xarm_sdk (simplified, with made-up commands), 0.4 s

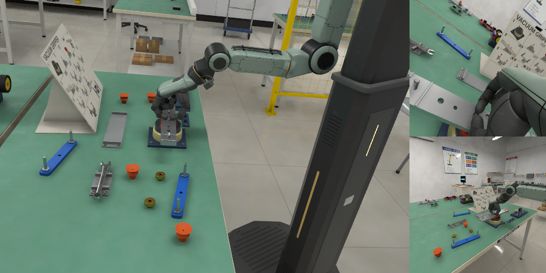R 276 442 888, 2 4 -100, 63 78 4, 0, tips 22 42 129, 25 68 132, 8 54 76, -13 52 68. Base. Camera -645 1004 1432, 69 -54 -48, -56 -82 11
arm.set_servo_cartesian([275.8, 441.8, 888.2, 177.4, -0.5, 141.3])
arm.set_gripper_position(0)
arm.move_thumb(22.1, 42.2, 129.2)
arm.move_index(24.7, 67.9, 131.7)
arm.move_middle(7.9, 53.9, 76.0)
arm.move_ring(-13.3, 52.0, 67.7)
base.move(0.0, 0.0, 0.0)

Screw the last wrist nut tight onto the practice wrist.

arm.set_servo_cartesian([274.8, 440.3, 884.1, 177.5, 0.2, 116.7])
arm.move_thumb(25.8, 67.1, 113.7)
arm.move_index(29.8, 43.1, 114.2)
arm.move_middle(7.8, 53.9, 75.9)
arm.move_ring(-13.3, 52.1, 67.7)
